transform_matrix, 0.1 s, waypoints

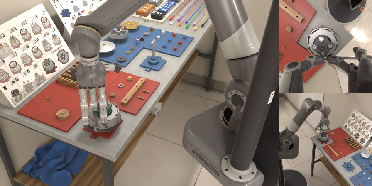R 453 318 126, 1 1 -100, -91 42 -1, 8, tips 0 -17 158, 30 95 176, 0 15 161, -30 95 176. Base. Camera -366 689 862, 65 -45 -61, -57 -82 1
matrix: -0.421 -0.907 0.012 0.453 -0.907 0.421 0.011 0.318 -0.015 -0.006 -1.000 0.126; gripper: 0.008; thumb: 0.000 -0.017 0.158; index: 0.030 0.095 0.176; middle: 0.000 0.015 0.161; ring: -0.030 0.095 0.176
base: 0.000 0.000 0.000

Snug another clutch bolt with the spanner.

matrix: -0.142 -0.990 0.005 0.460 -0.990 0.142 0.020 0.325 -0.020 -0.002 -1.000 0.122; gripper: 0.000; thumb: 0.000 0.004 0.144; middle: 0.000 -0.017 0.136
base: 0.000 0.000 -0.001
